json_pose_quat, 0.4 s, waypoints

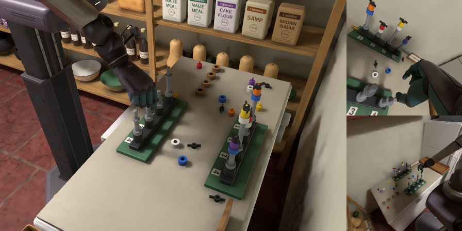R 481 -143 197, 4 -2 -100, 99 -12 5, 22, tips 15 21 124, 15 73 126, 7 43 73, -10 41 65, -22 39 59. Base. Camera 870 -681 739, -36 66 -66, 88 48 0
{"arm": {"position": [0.481, -0.143, 0.197], "rotation": [0.022, 0.749, 0.662, 0.011], "gripper": 0.022, "thumb": [0.015, 0.021, 0.124], "index": [0.015, 0.073, 0.126], "middle": [0.007, 0.043, 0.073], "ring": [-0.010, 0.041, 0.065], "little": [-0.022, 0.039, 0.059]}, "base": [0.000, 0.000, 0.000]}

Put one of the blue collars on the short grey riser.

{"arm": {"position": [0.586, -0.136, 0.127], "rotation": [0.015, 0.749, 0.662, 0.011], "index": [0.015, 0.073, 0.125], "middle": [0.007, 0.043, 0.074], "little": [-0.021, 0.039, 0.060]}}
